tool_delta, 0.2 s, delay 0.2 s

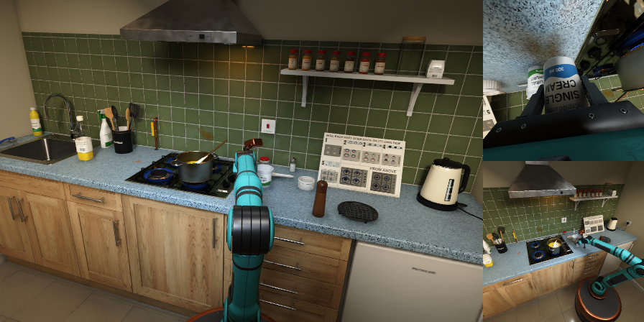R 39 607 1395, 4 64 76, -100 -1 6, 66. Base. Camera 720, 1 36 93, 100 -3 0

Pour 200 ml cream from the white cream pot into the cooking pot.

R549459517504500502496 B500500500
